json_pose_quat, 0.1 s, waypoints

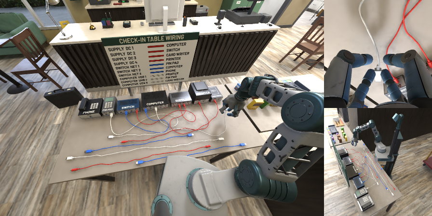R 539 -128 111, 14 -3 -99, 82 56 10, 30, tips 0 -28 158, 28 0 157, 0 21 159, -21 0 159. Base. Head 16 54. Camera 10 183 720, 57 16 -81, 28 -96 0
{"arm": {"position": [0.539, -0.128, 0.111], "rotation": [0.066, 0.469, 0.880, 0.020], "gripper": 0.030, "thumb": [0.000, -0.028, 0.158], "index": [0.028, 0.000, 0.157], "middle": [0.000, 0.021, 0.159], "ring": [-0.021, 0.000, 0.159]}, "base": [0.000, 0.000, 0.000], "head": [0.279, 0.941]}

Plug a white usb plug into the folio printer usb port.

{"arm": {"position": [0.551, -0.083, 0.093], "rotation": [0.079, 0.361, 0.929, 0.036], "gripper": 0.015, "thumb": [0.000, -0.028, 0.157], "middle": [0.000, 0.009, 0.154], "ring": [-0.008, 0.000, 0.153]}, "head": [0.271, 0.941]}
